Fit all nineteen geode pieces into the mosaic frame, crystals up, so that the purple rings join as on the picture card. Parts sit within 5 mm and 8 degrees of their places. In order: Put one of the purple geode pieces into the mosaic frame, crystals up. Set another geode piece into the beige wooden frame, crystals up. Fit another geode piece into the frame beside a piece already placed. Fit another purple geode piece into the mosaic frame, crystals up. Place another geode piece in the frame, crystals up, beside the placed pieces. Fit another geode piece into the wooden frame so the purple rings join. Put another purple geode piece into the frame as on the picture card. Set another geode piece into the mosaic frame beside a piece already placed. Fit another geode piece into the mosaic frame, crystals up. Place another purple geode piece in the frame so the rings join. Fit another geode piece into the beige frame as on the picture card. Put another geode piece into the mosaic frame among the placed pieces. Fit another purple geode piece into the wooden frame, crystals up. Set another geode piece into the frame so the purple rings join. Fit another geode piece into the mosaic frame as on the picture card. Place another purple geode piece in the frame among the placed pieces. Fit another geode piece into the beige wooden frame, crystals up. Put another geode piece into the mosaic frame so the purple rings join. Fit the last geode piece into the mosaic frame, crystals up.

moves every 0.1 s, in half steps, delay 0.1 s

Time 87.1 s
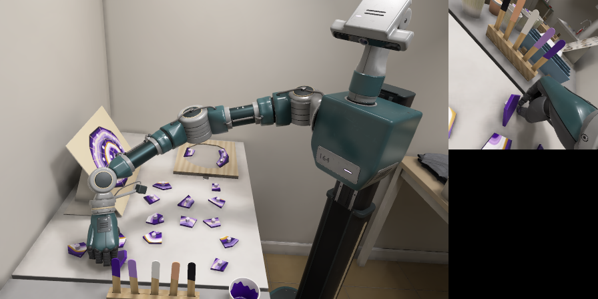C528 R440672401499600500529501404002t515534624i516558625m507544573r491540565l479539558e488597473

R504494500
R503486499
R503478499i500501500
R503472499
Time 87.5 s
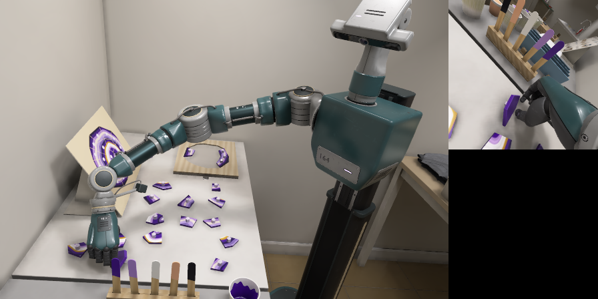C528 R440671402499600501529501404008t515530624i515563625m507544574r491540566l479539560e488597474

R504472500
R503480499
R503488499
R503494499
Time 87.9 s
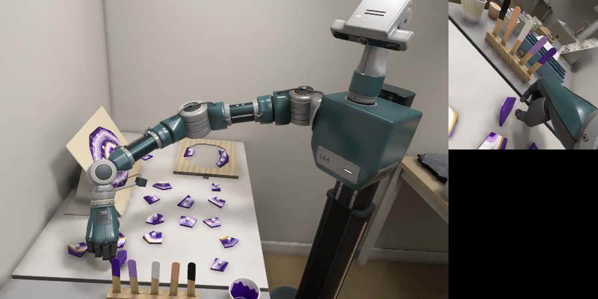C528 R440666402499600500529501404009t515530624i515563625m507544574r491540566l479539560e487594476

hold
hold
R507502497500496500500
R509508494500492500500
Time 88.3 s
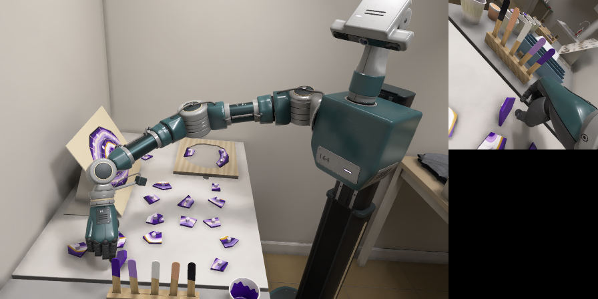C528 R440666401499600500530501405009t515530624i515563625m507544574r491540566l479539560e487594475

R510512492500490500500
R509514494502492501500t500503500i500497500
R507520497t500505500i500495500
R504526500t500505500
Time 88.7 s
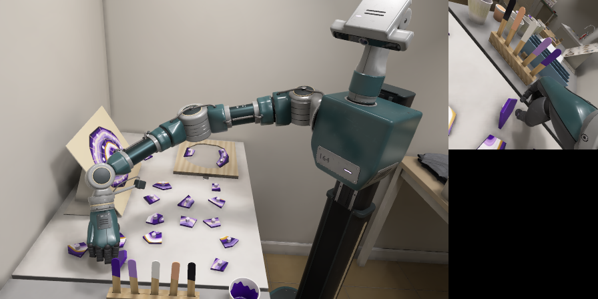C528 R441669400499600501535501406006t515532624i515561626m507544574r491540566l479539560e488596472

R503522502t500505500i501495500
R506512499t500504500i501495500
Rt500504500i501495500
Rt500504500i500495500
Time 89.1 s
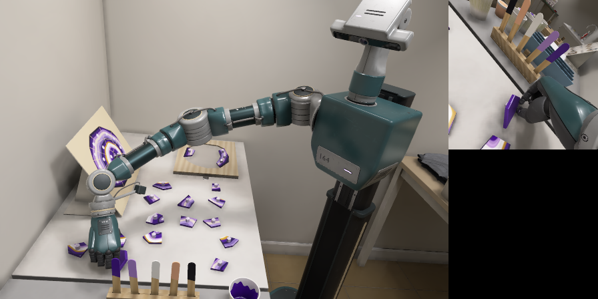C528 R441673400499600501535501406000t515537624i516555626m507544574r491540566l479539560e488598471

R503498499t500505500i500495500
Rt500505500
Rt500505498i501494498r500500499l500500499
Rt501508497i502492497m500500498
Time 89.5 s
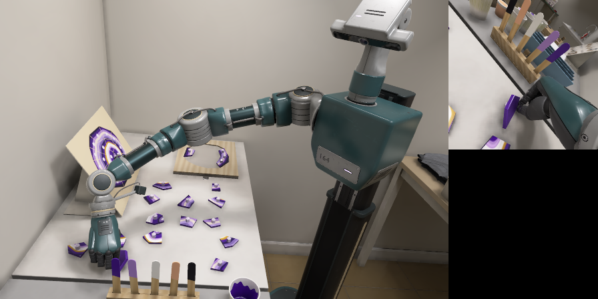C528 R441673400499600501535501406000t515540625i517551626m507544574r491540566l479539560e488598470

R504496500t501504498i501496499m500500499
R503494502t501497499i499507500
R502494501t500492500i497514501m500500501r500500501l500500501
R503494499t500491500i498514500
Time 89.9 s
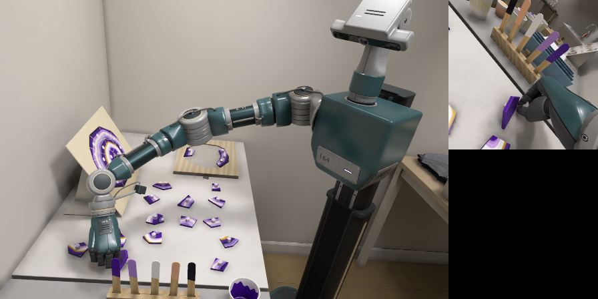C528 R441672400499600501535501406000t515537624i516555625m507544573r491540565l479539559e488598471

R504494498i499509500
R504492500
R503486502
R503478502
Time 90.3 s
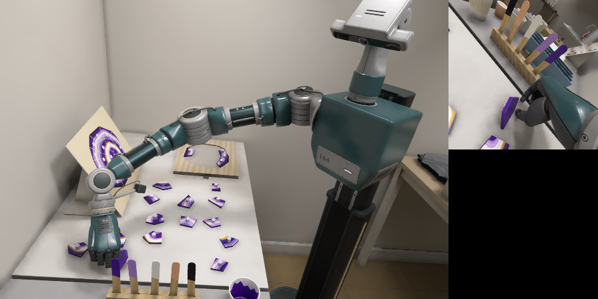C528 R441671400499600501535501406009t515530624i515563625m507544574r491540566l478539560e488597472

R503474499
R503474499
R503480499
R503486499e498492496
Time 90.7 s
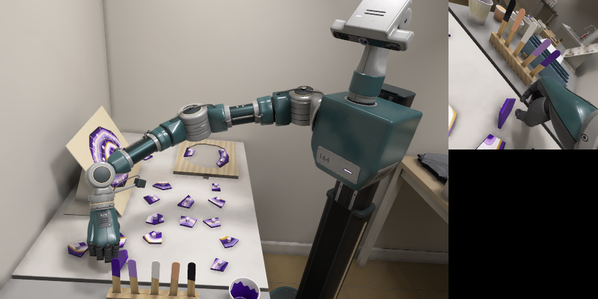C528 R441666400499600501535501406009t515530624i515563625m507544574r491540566l478539560e488595473

Re499492494
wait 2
R504498500
hold
R503500502499500502500
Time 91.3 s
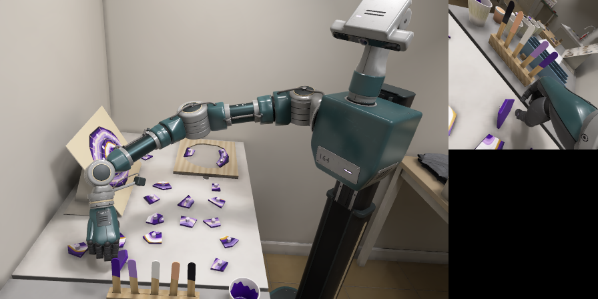C528 R441665400499600501535501406009t515530624i515563625m507544574r491540566l478539560e487594473

hold
hold
hold
R504498500500502500500
hold
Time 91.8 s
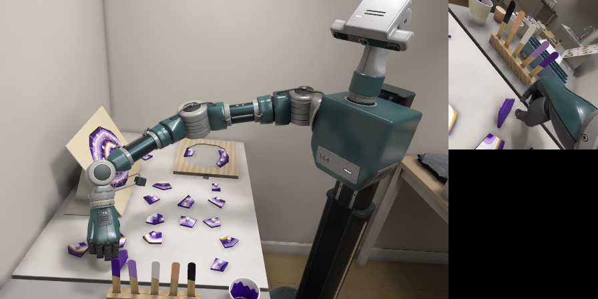C528 R441666401498600500535501406009t515530624i515563625m507544574r491540566l478539560e487594474

R503498502500502500500
R502498501500504500500
hold
hold
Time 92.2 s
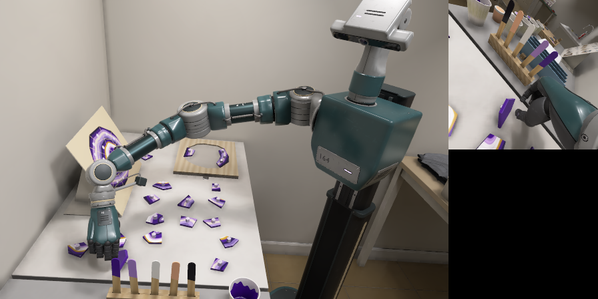C528 R441666401499600500533501405009t515530624i515563625m507544574r491540566l478539560e487594475

hold
R504488500
R504478500
R504468500499502502500
R506468499500508504500
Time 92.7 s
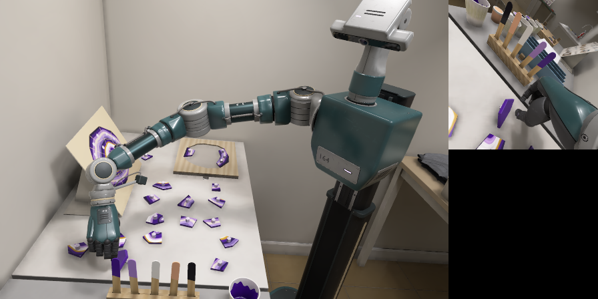C528 R441663401499600500532501405009t515530624i515563625m507544574r491540566l478539560e487592477

R508476503499520509500
R511486505499534513500
R513494509495546518500
R516496505491552521500e508462565
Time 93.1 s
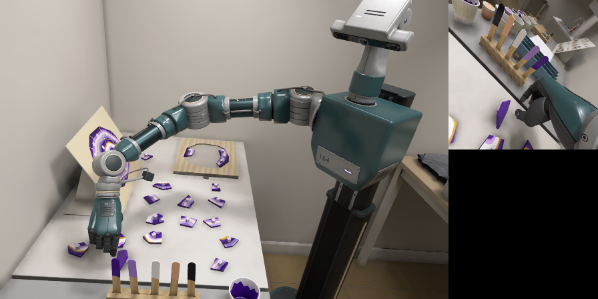C528 R442659402491600500515501401009t515530624i515563625m507544574r491540566l478539560e487588488

R516498505488548518500
R515498503489538514500
R512500503490532512500
R512500503491532511500
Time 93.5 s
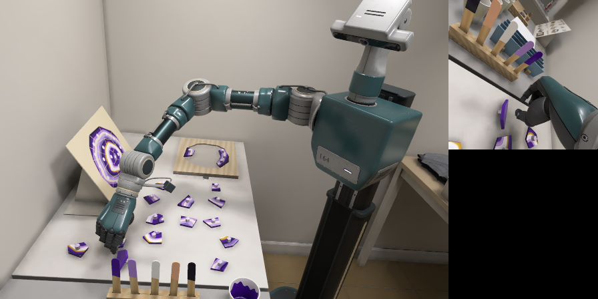C528 R444659403479598497484493402009t515530624i515563625m507544574r491540566l478539560e488581496

R515500503491534511500e512530526
R514500504488534511500e519558534
R511500505486536515500e523568531
R512500508482542517500e526570526
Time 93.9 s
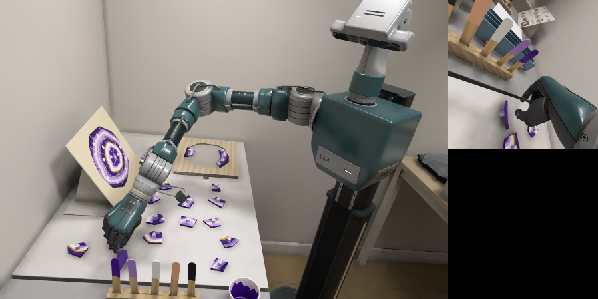C528 R446659403472596495465486407009t515530624i515563625m507544574r491540566l478539560e490587501

R515500507476550518500
R516500508473556520500
R517500506470556521500
R519500507466556519500
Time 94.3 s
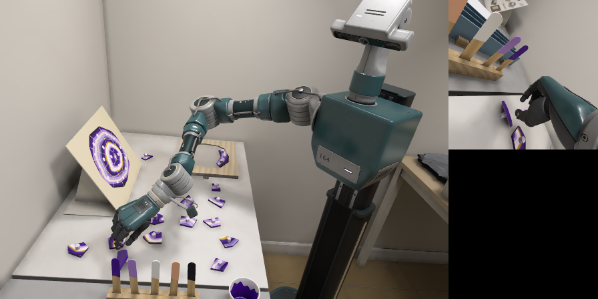C528 R448659405459591493440467427009t515530624i515563625m507544574r491540566l478539560e496601505

R519500507464554519500e519560479
R517504506466548519500
R516510505470542517500
R511518505476530511500
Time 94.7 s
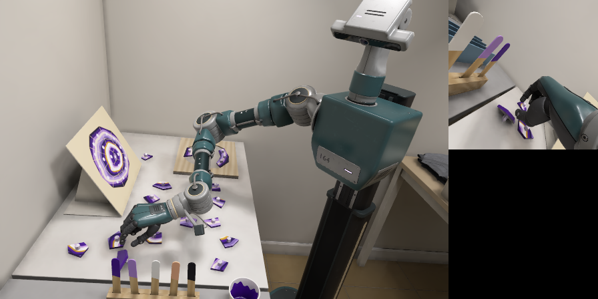C528 R451659406442581489425442469009t515530624i515563625m507544574r491540566l478539560e501617499

R509526501486518507500
R506526502493508503500
R504522500
R503512499
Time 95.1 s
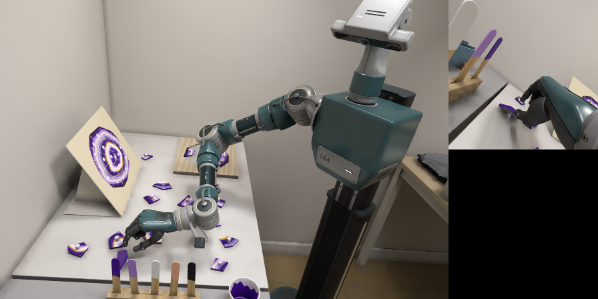C528 R452664407438577488424437484009t515530624i515563625m507544574r491540566l478539560e504622497

hold
hold
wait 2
R498502499
R497506498
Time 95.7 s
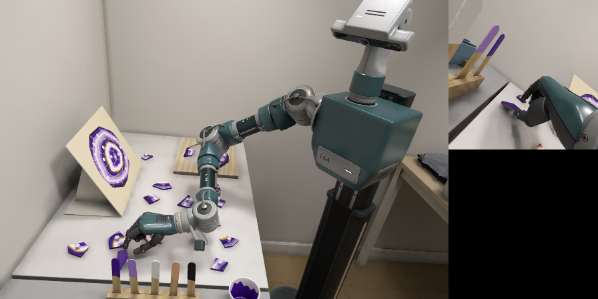C528 R452665407438578488424437484009t515530624i515563625m507544574r491540566l478539560e504622497

R495510497
R497510498
R496508500
R497506498
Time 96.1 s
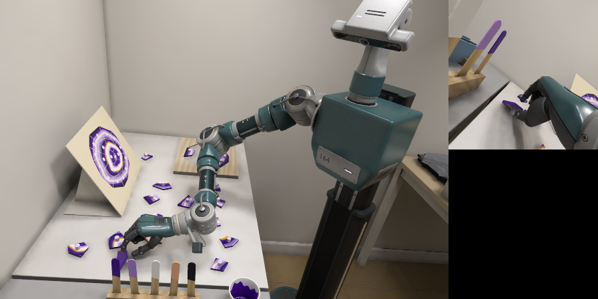C528 R451667406438578488424437484009t515530624i515563625m507544574r491540566l478539560e504623496

R495508497
R495508497
R496508500
R496506500
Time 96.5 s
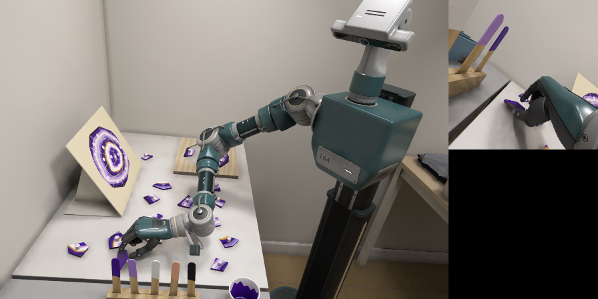C528 R449669406438578488424437484009t515530624i515563625m507544574r491540566l478539560e504623495

R498504499
hold
hold
Rt500503500i500498500
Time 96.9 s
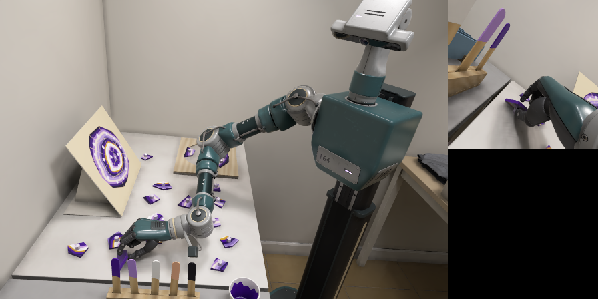C528 R448670406438578488424437484008t515530624i515563625m507544574r491540566l478539560e504624495

Rt500506500i500496500
Ri500496500
Rt500505500i501495500
Rt500504500i501495500
Rt500504500
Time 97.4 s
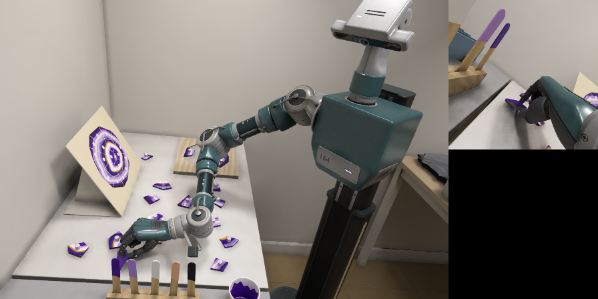C528 R448670406438578488424437484000t515536624i516559625m507544574r491540566l478539560e504624495

Rt500501500i500499500
Rt500505498i500495498m500500499r500501499l501500499
Rt501509497i501491497m500500497r500500497l501500497
Rt501510496i502490496
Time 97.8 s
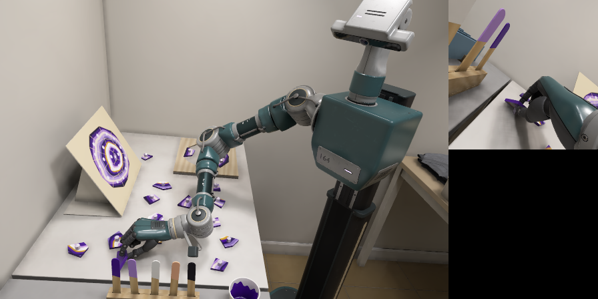C528 R448670406438578488424437484000t515537624i516557625m507544574r491540566l479539559e504624495

Rt501510497m500500497r500500497
Rm500500497r500500497l500500497
Ri501491497m500500497
Rm500500497r499500497
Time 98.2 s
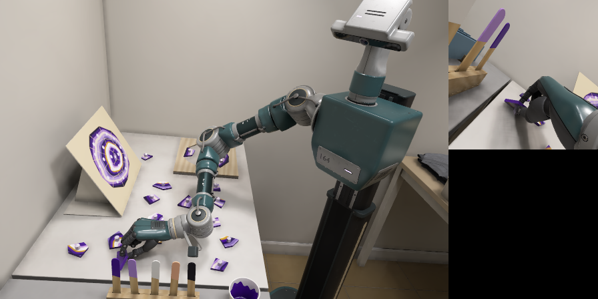C528 R448670406438578488424437484000t515538624i517556625m507544570r491540562l479540556e504624495

Rm500500497r499500497l500501498
R503496499
R503482499m500500497r500501497l500501498e492488502
R502464501
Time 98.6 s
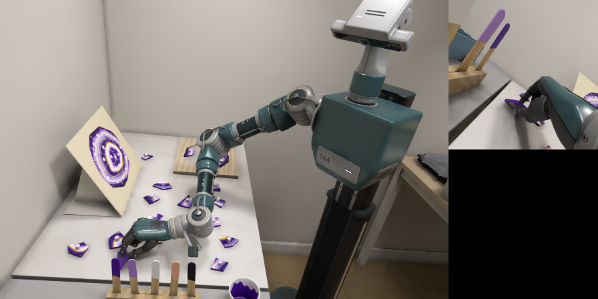C528 R449669406438578488424437484000t515538624i516557625m507544566r490540558l478541553e504623495

R502448501501500498500m500500497l500501498
R506444502504498493500
R511456502509496487500m500501498r500501499
R518476505514494478500
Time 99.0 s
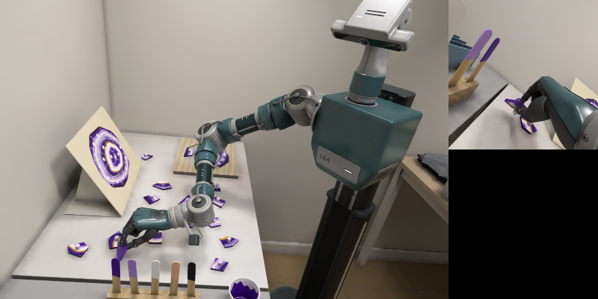C528 R449659406442581489421441481000t515538624i516557625m507544563r490541557l478541551e501618497

R525490506519492467500
R527494506522490462500r500502499e481462507
R529496507522488459500
R531496508523488457500
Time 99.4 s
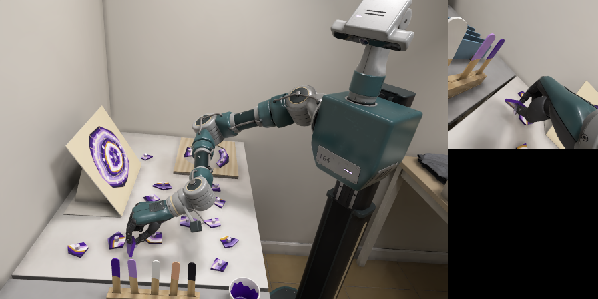C528 R455658408465594500411466468000t515538624i516557625m507545563r490543556l478542551e498611499

R531496508521490456500
R531498508519490455500
R531500508519490455500
R531500508519492455500
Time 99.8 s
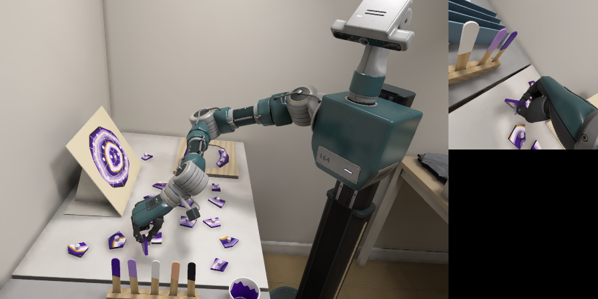C528 R461658411491599511408496460000t515538624i516557625m507545563r490543556l478542551e496608498

R531500508518492454500
R531500508518492454500e486484477
R531500508518494454500
R531500508518496454500
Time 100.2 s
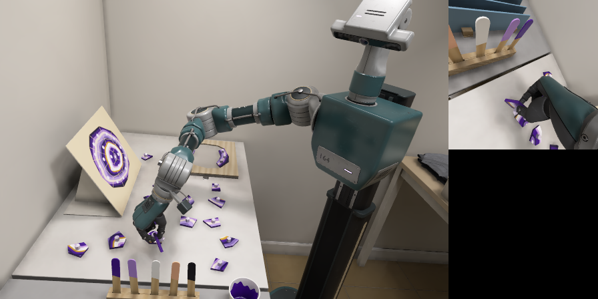C528 R469659413525593526417535457000t515538624i516557625m507545563r490543556l478542551e493604493

R531500508516496453500
R531504508516496453500
R529508507513496458500
R526518507511498464500
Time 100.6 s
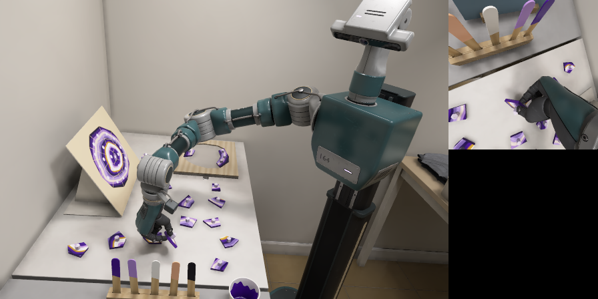C528 R476659415553577537434564461000t515538624i516557625m507545563r490543556l478542551e492605486

R520530506509500475500
R512540503507500485500
R506538502
R504530500
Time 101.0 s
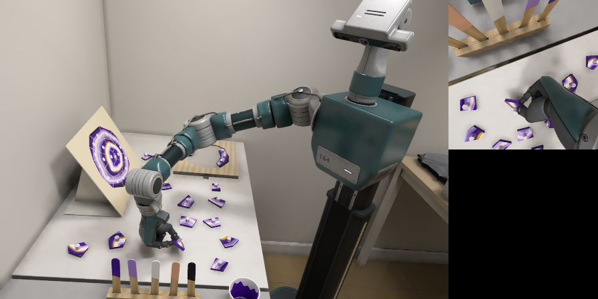C528 R478666417562567541443574464000t515538624i516557625m507545563r490543556l478542551e493608482

R503516499
hold
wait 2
R503500499
R503506499
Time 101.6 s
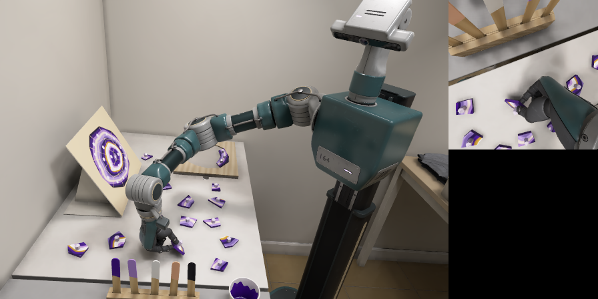C528 R478668416562567541443574464000t515538624i516557625m507545563r490543556l478542551e493609482

R503510499
R503508499
R502506501
R503506502
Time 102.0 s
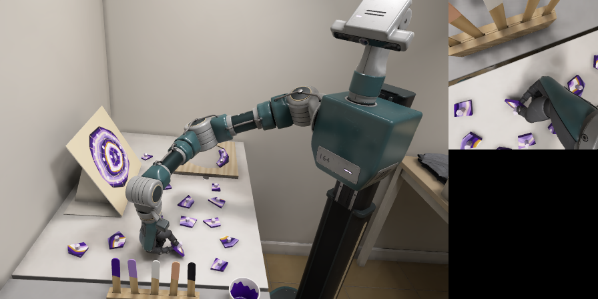C528 R478670416562568540443574464000t515538624i516557625m507545563r490543556l478542551e493610482

hold
R503500499
hold
hold
hold
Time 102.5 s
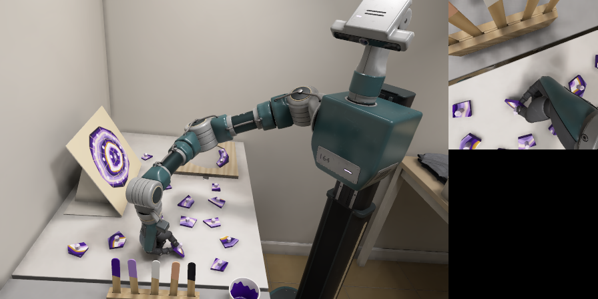C528 R478671417562568541443574464000t515538624i516557625m507545563r490543556l478542551e493610482

Rt501505499i501495499
Rt499500500i500499500
Rt500499500i500501500
Rt500498500i500501500
Rt501498500i500502500
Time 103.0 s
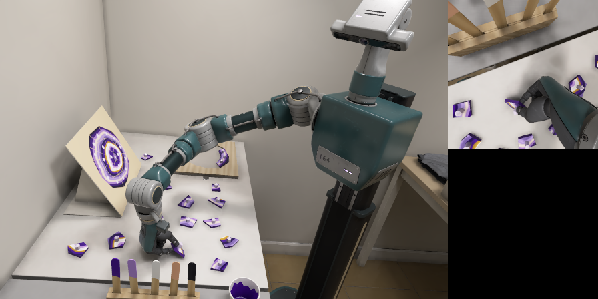C528 R478671417562568541443574464000t515537625i516558626m507545563r490543556l478542551e493610482

Rt500497500i499503500
Rt500494500i499505500m500499504r500498504l500499501
Ri499505500l501498505
Rm499499508r500498507l500499504
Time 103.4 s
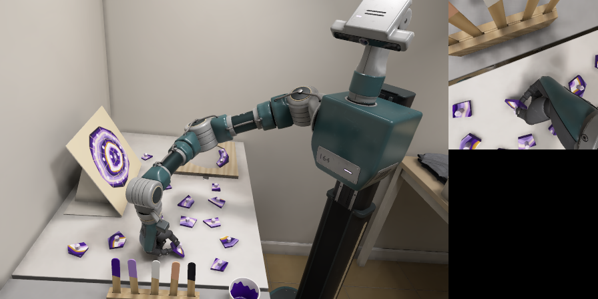C528 R478671417562568541443574464006t515532625i515562626m507545565r490542558l478541552e493610482

Rm499500505l500499503
Rm499501504r500499504l500500502
Rm500500502
Rm500500502r500500502l501500502
R498500499m500500502r500500502
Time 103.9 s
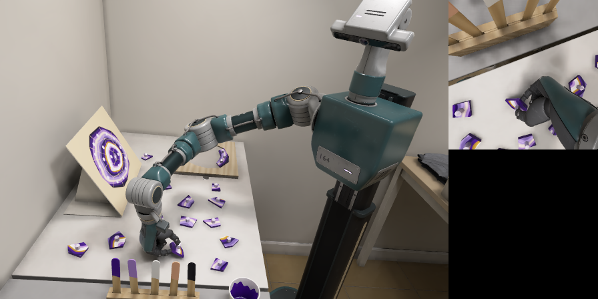C528 R478671417562568541443574464010t515530625i515565626m506544571r490540564l478540556e493610482

R494500498m500500502l500500502
R492498497m500500502
R489496498
R488496497
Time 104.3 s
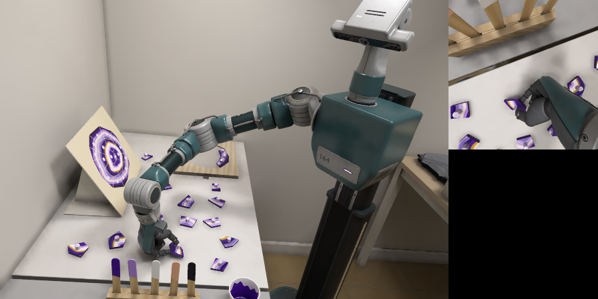C528 R477671416562568541443574464010t515530625i515565626m506544573r490540566l478540559e493610481

R486492496l501499501
R485488497i500499500
R489480498
R496470500
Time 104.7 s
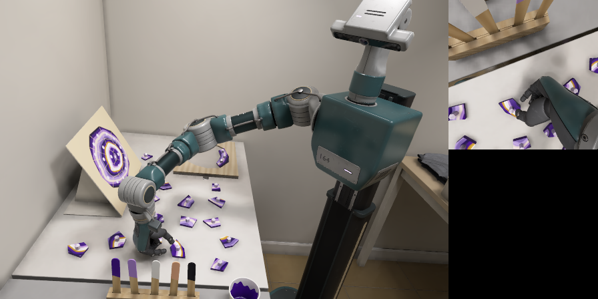C528 R473669416562568541443574464009t515530625i515564626m506544574r490540566l479539560e492609479

R502460501498498499500
R504450500496496500500
R507456500491490503500e494480517
R510472499482482505500
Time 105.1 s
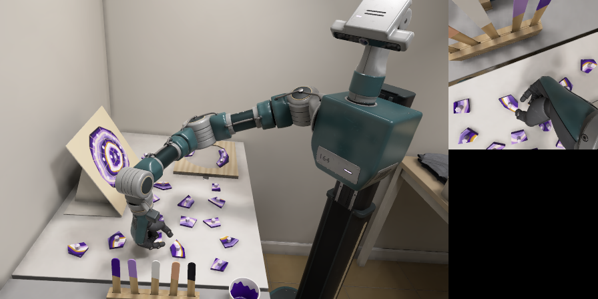C528 R473661416561568540444573461009t515530625i515564626m506544574r490540566l479539560e491605482

R513488501474472507500
R517494504467464510500
R518494505462460514500
R518494505461460516500
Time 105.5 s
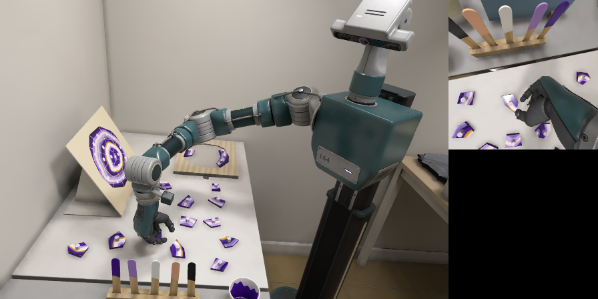C528 R475659416548579538451560436009t515530625i515564626m506544574r490540566l479539560e493605492

R518496505462462518500
R518498505464464522500
R517496506465466525500
R519496507464466527500
